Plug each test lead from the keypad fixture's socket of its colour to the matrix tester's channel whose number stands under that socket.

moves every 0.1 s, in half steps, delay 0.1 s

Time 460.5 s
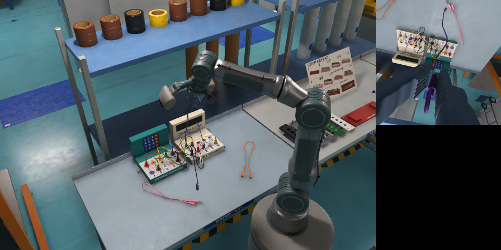C539 R498696523480591535413499452010e599664471

R569510554500504500500
R569512554500504500500
R568512552500504500500
R568514552502504499500
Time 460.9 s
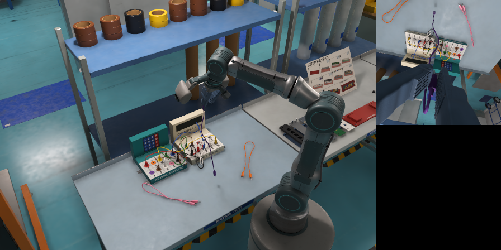C539 R512699535480591535411498454010e605665467

R567516555502504499500
R566520553502504499500
R562528552500504500500
R552538549500506500500
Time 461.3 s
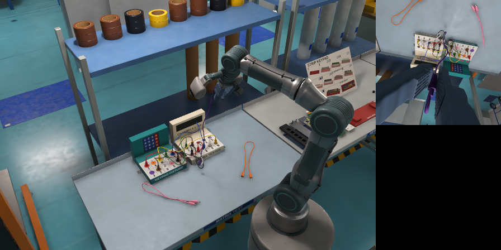C539 R526704547480591536410498456010e607665461

R531554539
R503568522501504498500
R468574499501504498500
R444572480500506500500
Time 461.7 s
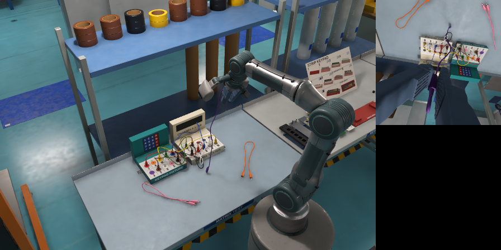C539 R530716554482592536409499459010e605665462

R427568468501506502500
R419566462499504502500
R415570461499504502500
R412572464499504502500
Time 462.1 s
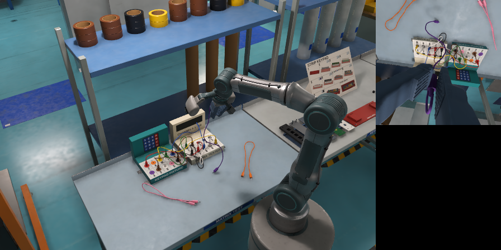C539 R514731548484592537407499463010e599664470

R410574471499504502500
R408574480499504502500
R406576495499506502500
R407576510499506502500
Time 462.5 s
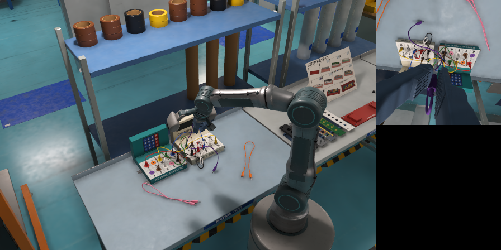C539 R495747543485592537406498466010e583665478

R410576519499504502500
R411576523499504504500
R411574523499504504500
R409574524501504502500
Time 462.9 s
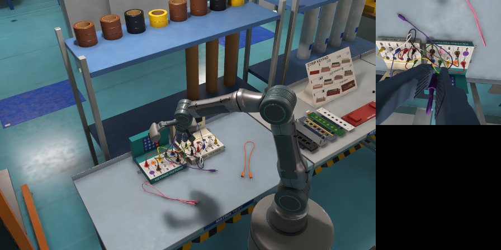C539 R475764547486592537405497470010e562671488

R409574525501504502500
R411576525501504502500
R411576525499504504500
R411576525499504504500
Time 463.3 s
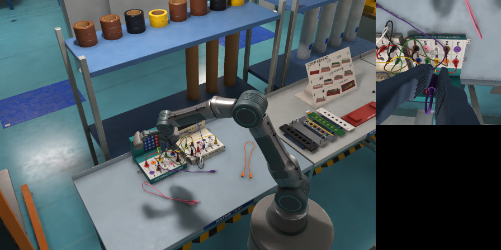C539 R456781551487592537404497473010e541682495

R417582523501504502500
R429590520501504502500
R456600513
R483602507
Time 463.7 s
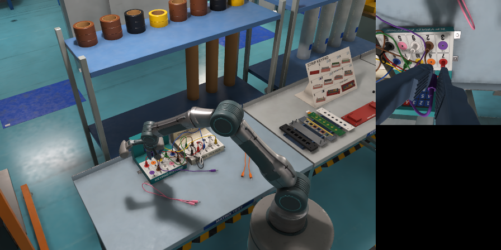C539 R439799555488592537403497477010e525698501

R501586504
R503564503
R502540501
R504524501
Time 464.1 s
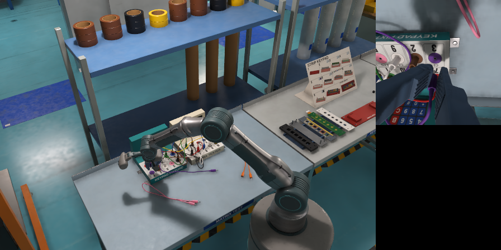C539 R438817556487592537403496476010e520704503

R504508499
hold
hold
hold
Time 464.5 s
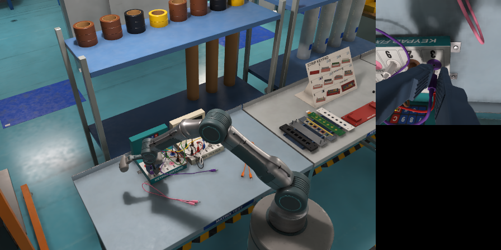C539 R438819556487592537403496476010e519705503

hold
hold
R506500498501502502500
R509502495501500504500
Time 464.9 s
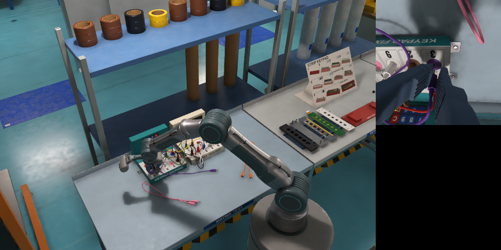C539 R438819556487592537403496476010e519705503

R509504495
R506502498
R502504499
R502504499
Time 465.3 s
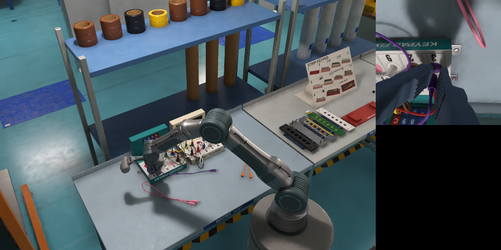C539 R439820555486592537403495476010e520705503

R504504499
R504504499
R502506499
R502506499
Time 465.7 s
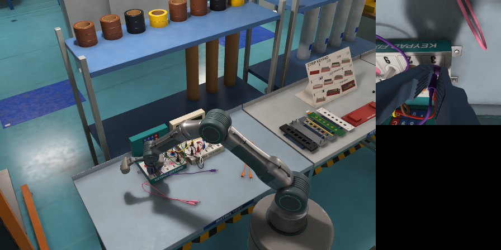C539 R439822555486592537403495476010e519705503

hold
hold
R504510499
R504518499
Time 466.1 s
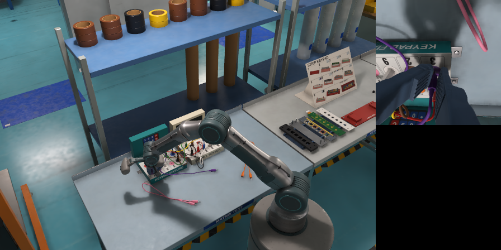C539 R439822555486592538403495476010e519706503

R504518499
R504512499498502501510
R502506501498500501506
R502500501496500499500
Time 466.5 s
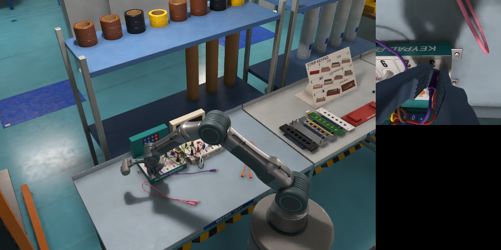C539 R439824555486591538403494477016e518707504

R503494503488502495500
R501492504479502492500
R501490504474502489500
R502490501472500490500
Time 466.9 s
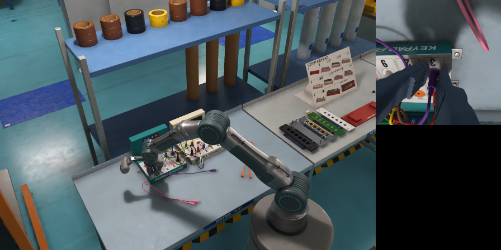C539 R439823556490595528402496478016e518709507

R504492499472500490500
R505494496474500489500
R503496497483502493500
R504496499
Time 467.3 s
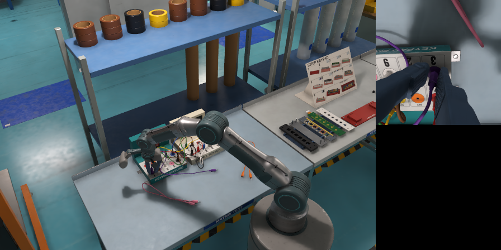C539 R439823556498600510402500479016e516715512

hold
R504496499501500502484
hold
hold
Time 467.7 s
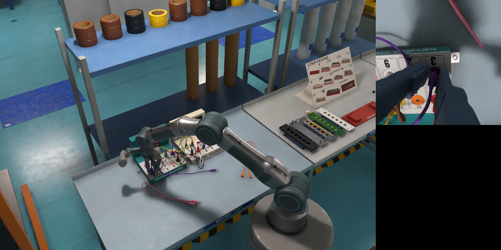C539 R439822556498600508402500479012e517715512

hold
R504498501
R504508501
R504520501
R504534501
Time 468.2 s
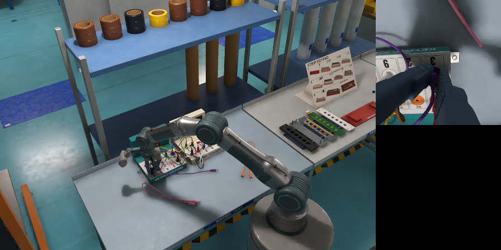C539 R439823556498600509402499479010e516715513

R504542499
R504536499
R506532498
R506514498
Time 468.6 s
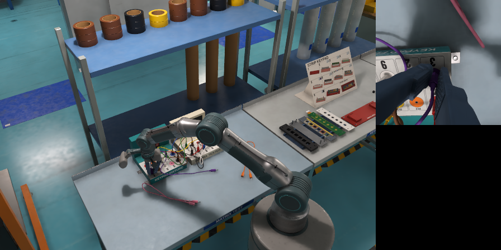C539 R439825556497599510402499479011e516717513

R506498498
R506494498
hold
hold
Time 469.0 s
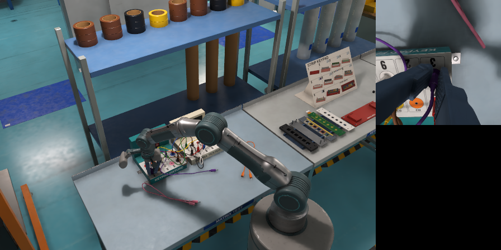C539 R439825556498600509402500479011e516716513

R504496499
R502496501500500500510
R502496501500500500506
hold
hold
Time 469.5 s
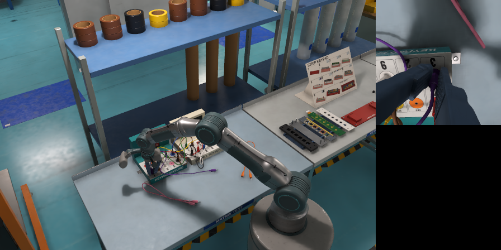C539 R439824556498600508402500479017e516716513

hold
hold
R502494499
R501482498
R501464498
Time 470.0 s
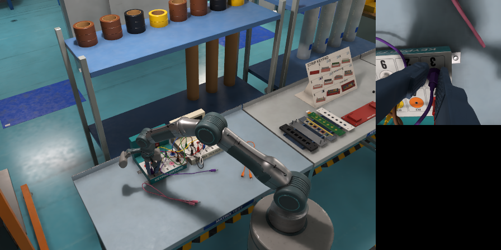C539 R439824556498600508402500479017e516715513

R504438499
R506418500496496499500
R524408503485478500500
R545416505475460501515
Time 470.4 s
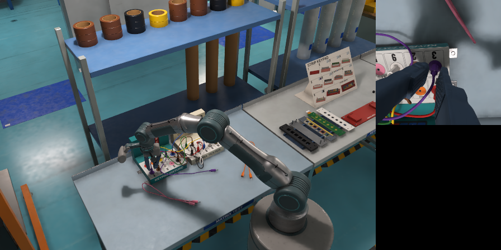C539 R439811556498600506403499476017e521709512

R569444508470452499500
R580472509467450495500
R583492510466450492500
R583496510467450489500
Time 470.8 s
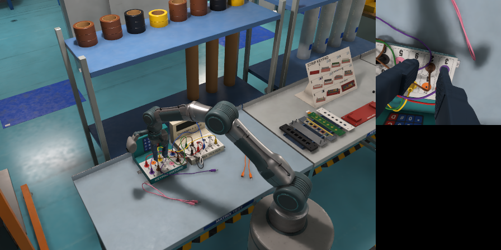C539 R453801558501599485416492446032e528705519

R580498509470450484500
R578496510471450482500
R576498510473450479500
R576498510474450477500
